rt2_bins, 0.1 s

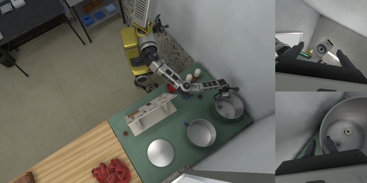R 600 -502 114, 47 -17 -87, -33 -94 0, 36. L 219 149 366, 10 -47 88, -10 87 47, 110. Base. Camera -82 -913 1525, -1 40 -92, 97 -20 -10

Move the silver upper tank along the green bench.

0 128 128 124 128 128 128 171 128 128 128 128 128 128 0 128 128 128
